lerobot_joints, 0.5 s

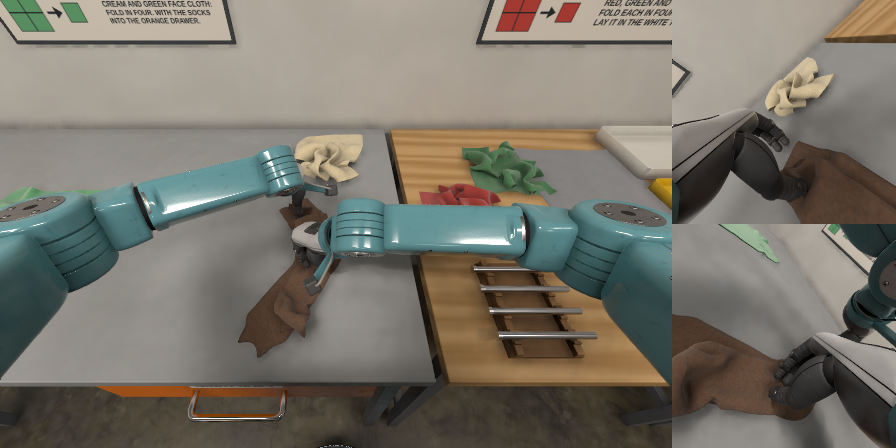R joints 79 18 -91 102 40 -62 53, 475 47 838, 0 0 -100, 77 64 0, 12, tips 15 33 124, 21 60 125, 4 61 125. L joints 80 19 -85 76 32 -68 74, 650 90 843, 9 1 -100, -99 -10 -9, 55, tips 15 -10 123, 21 -80 125, 4 -79 125. Torso joints 265. Base. Head 0 49. Camera 163 0 1317, 66 0 -75, 0 -100 0
{"right_j1.pos": 78.6, "right_j2.pos": 17.9, "right_j3.pos": -91.3, "right_j4.pos": 102.2, "right_j5.pos": 40.2, "right_j6.pos": -62.0, "right_j7.pos": 53.2, "right_grip.pos": 13, "right_thumb_x.pos": 15.2, "right_thumb_y.pos": 32.9, "right_thumb_z.pos": 124.1, "right_index_x.pos": 21.0, "right_index_y.pos": 59.8, "right_index_z.pos": 125.2, "right_middle_x.pos": 4.1, "right_middle_y.pos": 60.7, "right_middle_z.pos": 124.8, "left_j1.pos": 79.5, "left_j2.pos": 18.7, "left_j3.pos": -85.2, "left_j4.pos": 76.0, "left_j5.pos": 31.8, "left_j6.pos": -67.8, "left_j7.pos": 73.9, "left_grip.pos": 57, "left_thumb_x.pos": 15.4, "left_thumb_y.pos": -9.8, "left_thumb_z.pos": 123.5, "left_index_x.pos": 21.2, "left_index_y.pos": -79.5, "left_index_z.pos": 125.0, "left_middle_x.pos": 4.1, "left_middle_y.pos": -79.3, "left_middle_z.pos": 125.2, "t1.pos": 265.4, "forward.pos": 0.0, "left.pos": 0.0, "turn_left.pos": 0.0, "pan.pos": 0.1, "tilt.pos": 48.7}

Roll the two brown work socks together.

{"right_j1.pos": 78.5, "right_j2.pos": 17.9, "right_j3.pos": -91.4, "right_j4.pos": 102.1, "right_j5.pos": 40.2, "right_j6.pos": -61.9, "right_j7.pos": 53.2, "right_grip.pos": 14, "right_thumb_x.pos": 15.3, "right_thumb_y.pos": 32.0, "right_thumb_z.pos": 124.3, "right_index_x.pos": 21.0, "right_index_y.pos": 59.4, "right_index_z.pos": 125.1, "right_middle_x.pos": 4.1, "right_middle_y.pos": 60.6, "right_middle_z.pos": 124.8, "left_j1.pos": 79.8, "left_j2.pos": 18.6, "left_j3.pos": -84.9, "left_j4.pos": 75.5, "left_j5.pos": 32.8, "left_j6.pos": -68.0, "left_j7.pos": 73.0, "left_grip.pos": 52, "left_thumb_x.pos": 15.4, "left_thumb_y.pos": -14.0, "left_thumb_z.pos": 124.5, "left_index_x.pos": 21.1, "left_index_y.pos": -80.1, "left_index_z.pos": 124.9, "left_middle_x.pos": 4.1, "left_middle_y.pos": -79.5, "left_middle_z.pos": 125.2, "t1.pos": 265.3, "forward.pos": -0.2, "left.pos": 0.0, "turn_left.pos": 0.0, "pan.pos": 0.1, "tilt.pos": 48.7}
